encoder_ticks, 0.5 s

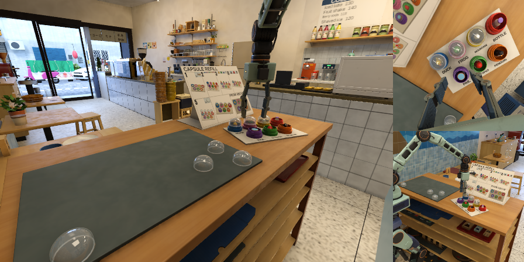R joints 20 39 -21 87 15 56 -5, 486 -318 98, 1 -1 -100, -65 -76 1, 67. Torso joints 345. Base. Camera 135 303 272, 69 -63 -35, -67 -74 1
2277,2490,1805,3039,2224,2688,1988,67,345,0,0,2048

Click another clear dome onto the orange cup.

2159,2366,1849,3240,2168,2599,1956,67,345,0,0,2048
